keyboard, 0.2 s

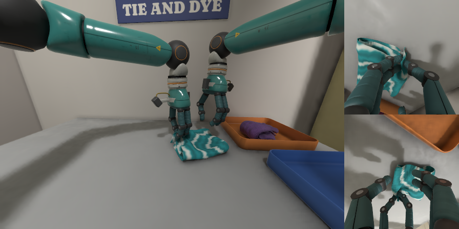R 129 134 384, -10 99 -7, 45 -2 -89, 44, tips 0 -31 145, 12 30 146, -12 30 147. L 23 172 350, 5 100 1, -50 2 86, 1, tips 0 11 147, 12 -7 148, -12 -7 148. Base. Head 6 17. Camera 208, 0 29 96, 100 0 0

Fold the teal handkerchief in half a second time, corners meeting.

R> a7 f12 s2 k2 e5 j1 z2 L> x1
